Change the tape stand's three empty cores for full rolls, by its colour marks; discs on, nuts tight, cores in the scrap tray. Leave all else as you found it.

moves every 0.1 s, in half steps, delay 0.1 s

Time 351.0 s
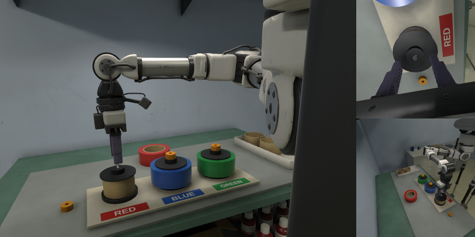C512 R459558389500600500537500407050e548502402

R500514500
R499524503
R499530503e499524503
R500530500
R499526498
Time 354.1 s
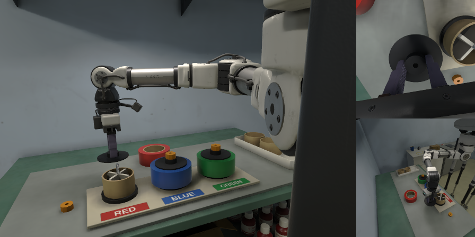C512 R448569417500600499537499407035e536510403

R484580540
R494564519
R498544505
R500526500
R500512500
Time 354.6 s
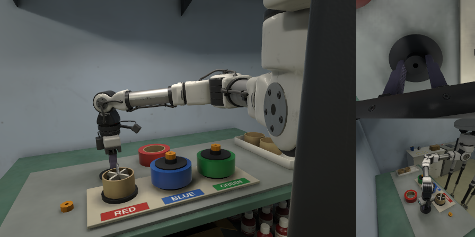C512 R446584422500600500537500407035e533517402

R500502500500500500515
hold
hold
hold
hold
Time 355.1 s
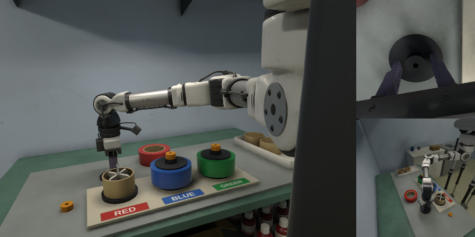C512 R446585422500600500537500407050e533517402

hold
R500474500
R500446500
R501420497
R504410487500502500540e511460499
R515418463500500500540e522466500
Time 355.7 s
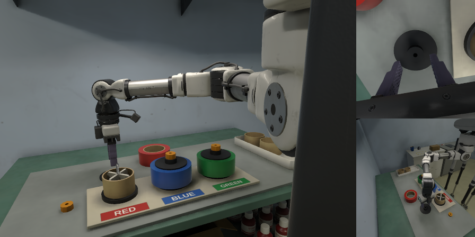C512 R446569421500600500536500407050e534510402

R526436437500500500540
R533456420500500500540
R535472410499500498540
R537480406497500499540
R536486409
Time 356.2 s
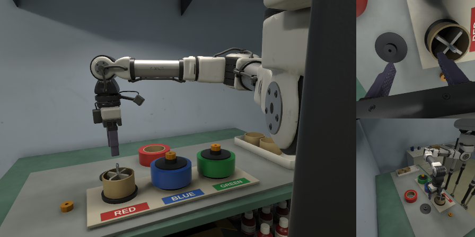C512 R454557400500600501537501407089e544503402

R530500428
R520514451
R510514475
hold
hold
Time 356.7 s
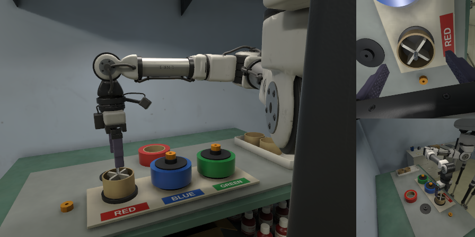C512 R459558389500600500537500407100e548503402

hold
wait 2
R500524500
R501546502
R501556502
R500552500
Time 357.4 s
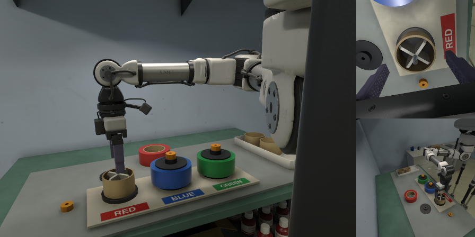C512 R459564389500600500537500407100e548507402

R500538500
R498522501
R500510500
R500504500
hold
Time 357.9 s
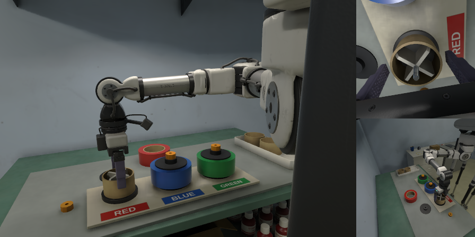C512 R459572389500600500537500407100e548510402

R500500500500500500479
hold
hold
hold
hold
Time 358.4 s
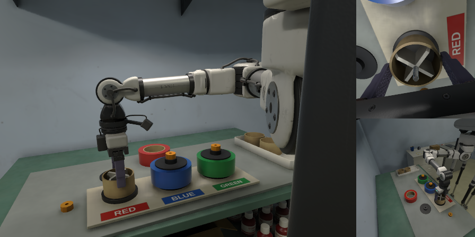C512 R459572389500600500537500407082e548510402

R500498500500500500496
hold
R500500500
hold
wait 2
R500480500
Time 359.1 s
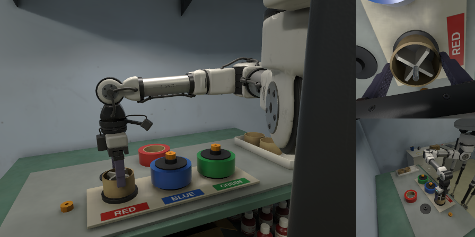C512 R459572389500600500537500407081e548510402

R500458500500502500500
R500428500500506500500
R500402500500512500500e500456496
R507392501500514500500e505452493
R521398505500514500500
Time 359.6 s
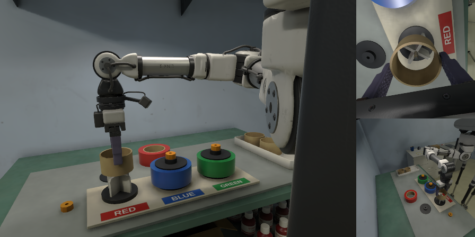C512 R460551389499600500530500404081e548500401

R552430518500514500500
R584466531500514500500
R600494536499514498500
R602508537499514498500
R603512539499514498500
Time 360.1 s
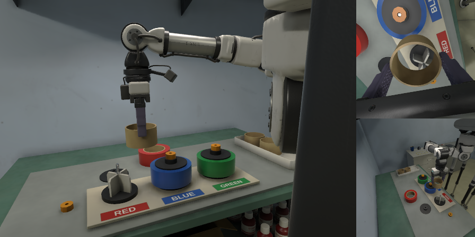C512 R481542396499600500517500401081e570497396

R605512538500514500500
R605510538502514499500
R602510537501516497500e584522454
R602510537499516498500e582502444
R603512539500514500500e579482435
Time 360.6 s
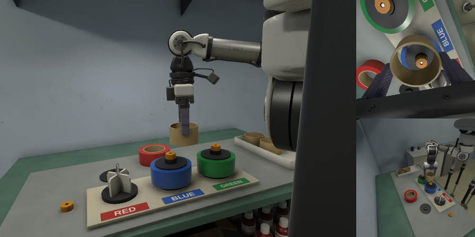C512 R509545406500600500502500400081e595501383

R605510538500514500500
R604510536500514500500
R603510539499514498500
R603510539501514497500
R602510537502514499500
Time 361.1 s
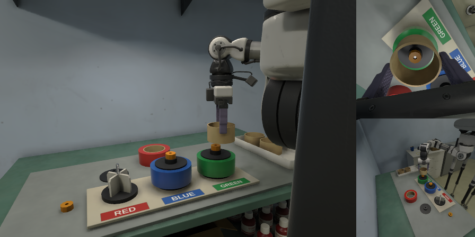C512 R538548417500600500489500401081e612502367

R604510536500514500500
R604510536499514498500
R603510539501514497500
R603510539502514499500
R604510536500514500500
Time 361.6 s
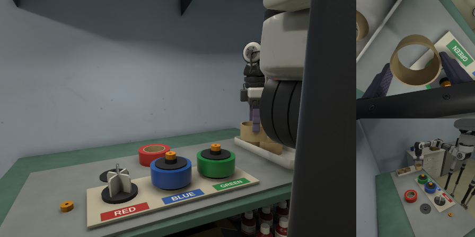C512 R567551427500600500476500403081e619505355

R604510536500514500500
R602510537502516499500
R601518538502516499500
R593526535501514497500
R565540525501510497500
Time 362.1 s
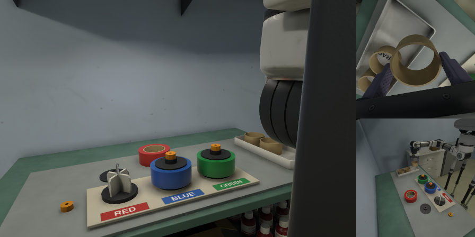C512 R594556436500600500463500407081e622507351

R533546512502508499500
R511532503
R503510501
hold
hold
hold
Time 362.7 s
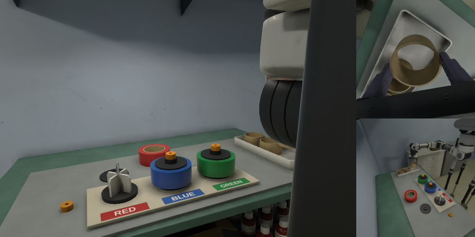C512 R599562438500600501459501409081e622510351

R500516500
R500534500
R500540500
R500540500
R500540500
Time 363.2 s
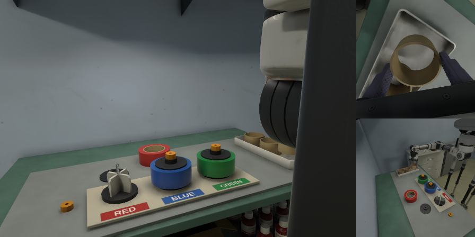C512 R599570438500600501459501409081e622514351

R500538500e500524500
R500530500e498522501
R500520500
R500508500500500500500
R500506500500500500515
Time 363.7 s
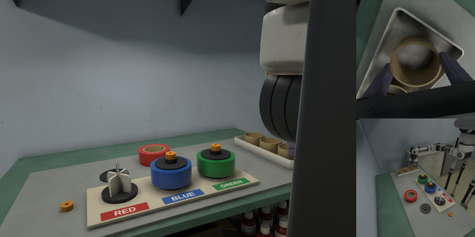C512 R599577438500600500459500409081e622518351

R500502500
R500502500500500500500
hold
hold
hold
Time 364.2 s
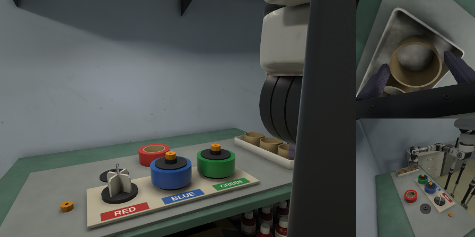C512 R599577438500600500460500409096e622518351

hold
hold
R500472500
R496442500
R479422499500492500500
R457422500500484500460
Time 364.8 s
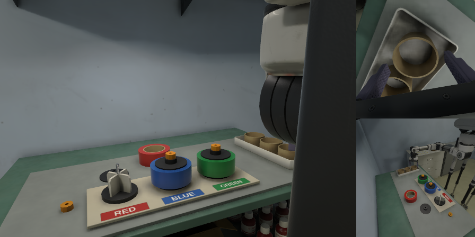C512 R597567438500600500462500408096e622513351

R428450501500480500460
R404482502500480500460
R394502503498480501460
R391506502498480501462
R390508501500480500500
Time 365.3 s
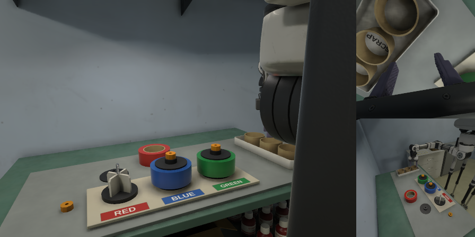C512 R572561438500600500480500402051e617509361

R391508502500480500500
R391508502500480500500e461506551
R393506501500480500500e456510554
R393506501500480500500
R391506502501480502500
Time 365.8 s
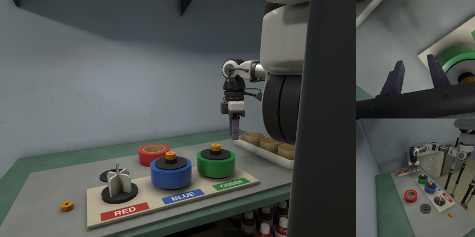C512 R542562439501600500499500400041e605510376

R391508502501480502500
R393506501500482500500
R393506501500482500500
R393506501500480500500
R394506503500480500500
